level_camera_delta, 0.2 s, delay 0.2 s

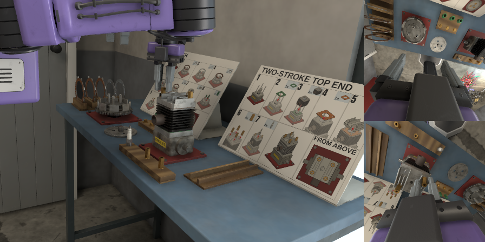R -39 174 947, 0 100 0, -95 0 30, 22. L -220 67 1183, 0 100 0, 61 0 -79, 94. Base. Camera 371, 2 28 96, 100 -8 0

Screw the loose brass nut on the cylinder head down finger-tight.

R500500500500496500482 L500500500 B500500500
